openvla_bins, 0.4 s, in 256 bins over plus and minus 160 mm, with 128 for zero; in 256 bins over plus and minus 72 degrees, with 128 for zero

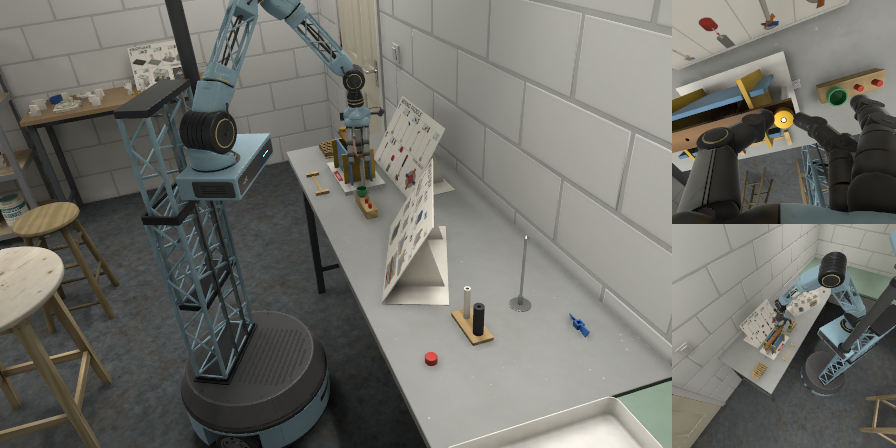R 95 -295 2095, 11 84 53, -8 54 -83, 24, tips 0 -25 175, 30 95 176, 0 22 177, -30 95 176. Base. Camera 1034, -11 -85 -52

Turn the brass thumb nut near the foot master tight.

128 128 128 132 156 145 44 128 119 131 128 128 128 128 142 133 128 128 128 128 128 128
